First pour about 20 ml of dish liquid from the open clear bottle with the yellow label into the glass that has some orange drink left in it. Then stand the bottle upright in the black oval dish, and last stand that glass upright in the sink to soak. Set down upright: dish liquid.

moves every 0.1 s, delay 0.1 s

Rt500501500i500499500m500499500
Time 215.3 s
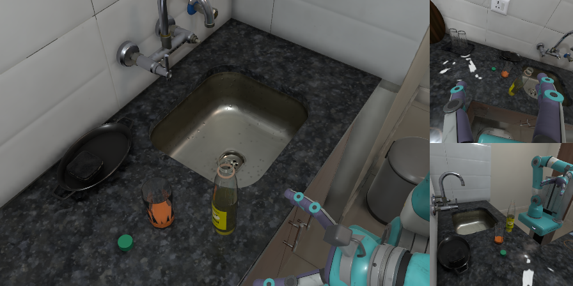C550 R520625312423542548540473588106t500437622i510562623m490562623e591590343

R500500501500500499500t500509500i500495500m500495500
R500500503499500497500t500505500
R500501507498499495500t500504500i500496500m500496500
R499501512497499492500t500503500i500496500m500496500
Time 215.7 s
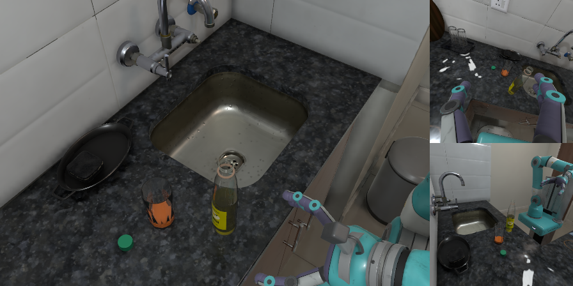C550 R520625313424544548539473588101t500443623i510558624m490558624e592591343

R499502516497499487500t500503500i500496500m500496500
R498503519497499484500
R498503521496499483500t500503501i500498501m500498501
R499502521496499483500t500513502i500490502m500490502
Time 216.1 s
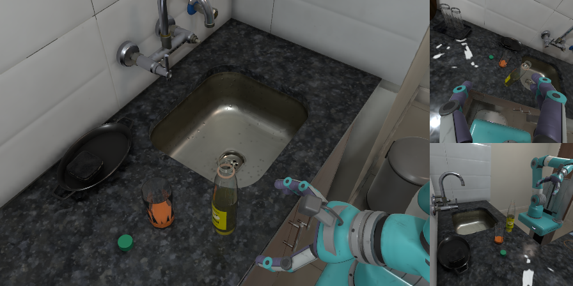C550 R519627320434561544532470590093t500446623i510553624m490553624e599592345

R499502521497499483500t500502500i500498500m500498500
R498503521497498482500t500510501i500492501m500492501
R497503522498499482500t500498499i500502499m500502499
R497503522499499483500t500494498i500504498m500504498
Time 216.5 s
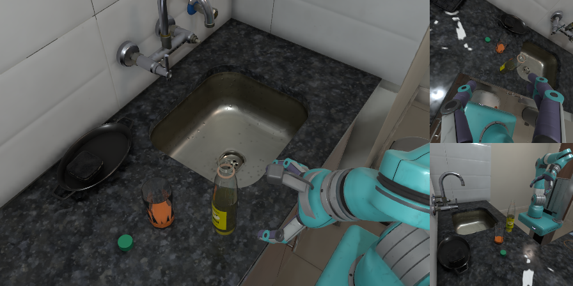C550 R519628329452579539521467592079t500454624i510547625m490547625e605592337

R498504523499499482500t500492498i500506498m500506498
R498505524499498482500i500504499m500504499
R498507527498496483500
R498509531498495484500
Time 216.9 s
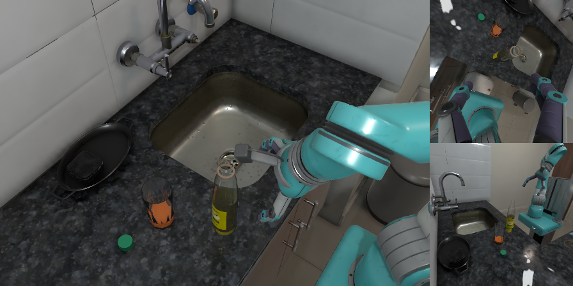C550 R518630339474589536510465593091t500447622i510552623m490552623e599589327

R499511533496492488500
R499513533493488494500
R501513528492487501500
R502512521491488507500
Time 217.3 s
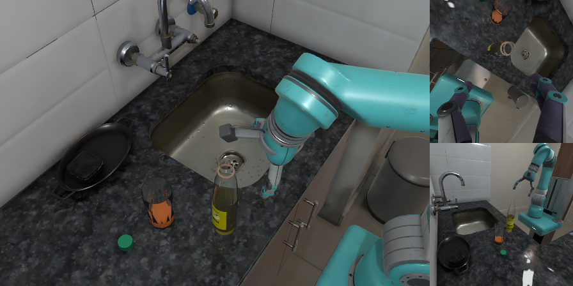C550 R518636353482595525491473596092t500447622i510553623m490553623e591588323

R502510514490490510500
R502509510490491512500
R502508508489492512500
R502508508489494512500
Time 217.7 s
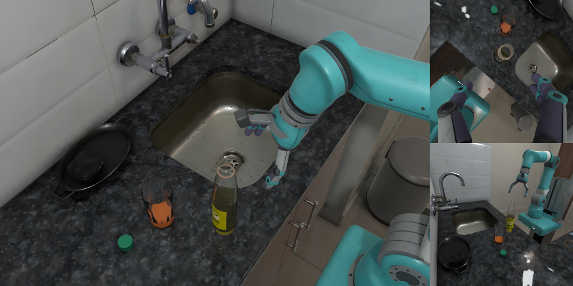C550 R518640359465593507480486597092t500447622i510553623m490553623e592588319

R501508508489494513500
R501509507488494513500
R501510507488494513500
R501511507489495513500
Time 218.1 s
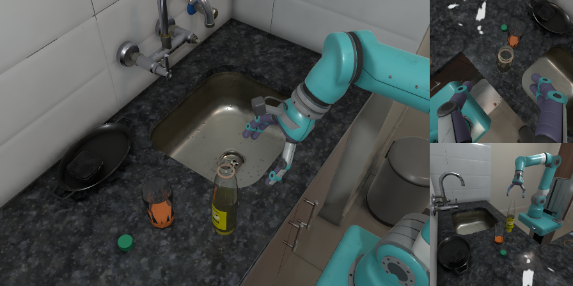C550 R519644362448585487473499596092t500447622i510553623m490553623e589588317

R501514507490495513500
R502516507491494514500
R502517508491494515500
R501519508491495515500
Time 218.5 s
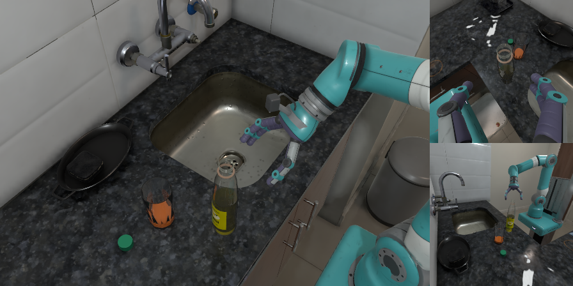C550 R519650365434569470465507593092t500447622i510553623m490553623e583588324

R501521507492495515500
R501522507493494515500
R501524507494494515500
R501525507494494516500
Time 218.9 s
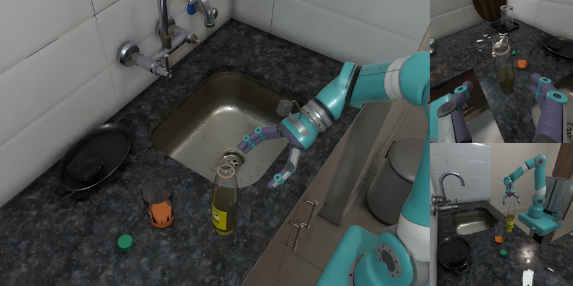C550 R519659368424548457455509589092t500447622i510553623m490553623e578589341

R501526506494494516500
R501526507495494515500
R501526507495494515500
R500526506494494515500
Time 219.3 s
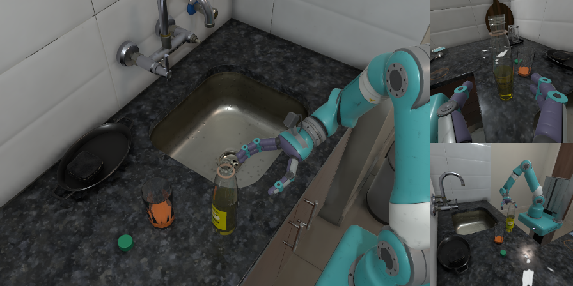C550 R520669371419525446446505584092t500447622i510553623m490553623e574599363

R500524505494494513500
R500520505495495511500
R500515503496496509500
R500509502497498505500
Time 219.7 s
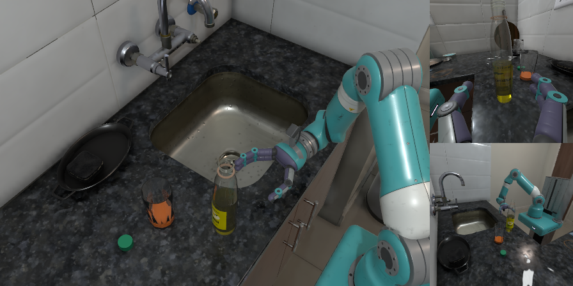C550 R520679373421504438438501579092t500447622i510553623m490553623e570615381

R500505501499499502500
hold
hold
R500499500500500500500
hold
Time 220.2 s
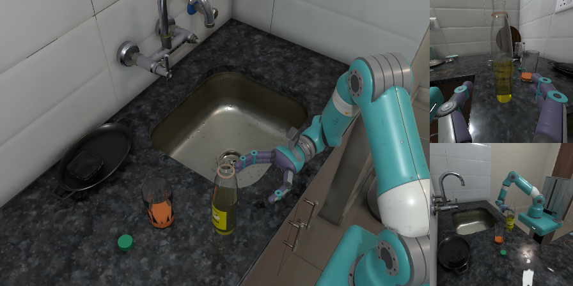C550 R520680373422500437437500578092t500447622i510553623m490553623e569620385

R500500500
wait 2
R497500498t500506500i500495500m500495500
R493501494t500513500i500488500m500488500
R486502489i500488500m500488500
R480502486t500502500i500499500m500499500
